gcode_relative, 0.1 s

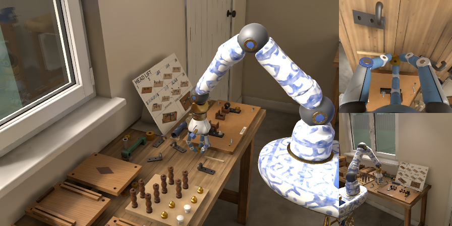R 486 32 47, 1 1 -100, 92 -40 0, 20, tips 0 -18 147, 15 9 146, -15 9 146. Base. Camera -14 1174 893, 43 -77 -47, -88 -46 -5

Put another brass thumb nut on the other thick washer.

G91 G1 X-3.7 Y-18.5 Z3.9 A0.1 B-0.1 C-9.7 S4.3
M100 (thumb) 0.0 2.6 -1.8
M100 (index) -2.0 -1.0 -1.0
M100 (middle) 2.4 -1.4 -1.4
